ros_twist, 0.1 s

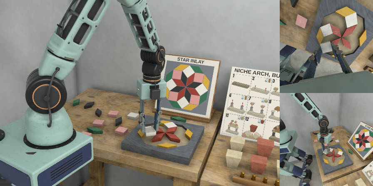R 408 -111 85, 0 1 -100, 78 -63 -1, 40. Base. Camera -520 -667 652, 78 51 -37, 55 -83 2

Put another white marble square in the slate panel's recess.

twist: {linear: {x: -0.011, y: -0.132, z: -0.020}, angular: {x: -0.03, y: 0.00, z: 0.19}}
gripper: {position: 0.037}
cmd_vel: {linear: {x: 0.000, y: 0.000}, angular: {z: 0.00}}
